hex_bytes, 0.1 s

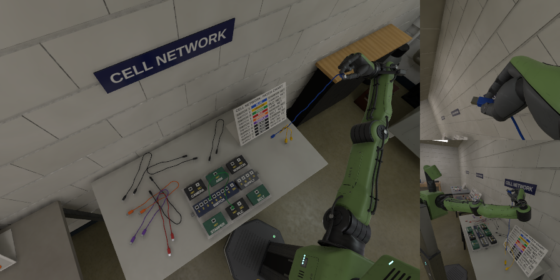R 500 545 525, -80 11 -59, -54 -56 63, 2, tips 16 34 124, 16 58 125, 6 45 63, -10 43 56. Base. Camera 2116, 2 91 42, 100 -2 0

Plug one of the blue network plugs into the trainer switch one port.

90E8F579779976C828FF0800800800800800800800800800800800800800800800
